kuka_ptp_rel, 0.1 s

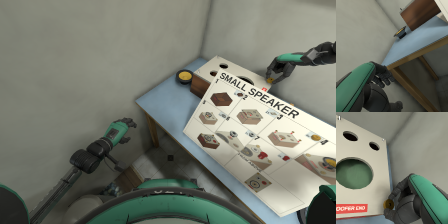R joints 110 78 -115 86 101 -43 -13, 546 -458 157, -1 -1 -100, 96 28 -1, 10, tips 14 28 125, 16 62 125, 6 44 72, -10 41 65, -21 40 59. L joints -31 33 -7 128 14 -22 7, 369 166 -6, 39 -15 -91, -84 35 -41, 46, tips 15 -17 124, 21 -77 125, 4 -77 125, -13 -77 121, -27 -79 109. Torso joints 264. Base. Head 0 50. Camera 122 -10 528, 56 1 -83, 0 -100 -1

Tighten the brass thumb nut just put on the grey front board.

R: GRIP(12.9)
R: SET_thumb({thumb_x -0.8, thumb_y -8.1, thumb_z 1.5})
R: SET_index({index_x -1.1, index_y 7.8, index_z 1.6})
L: GRIP(45.8)
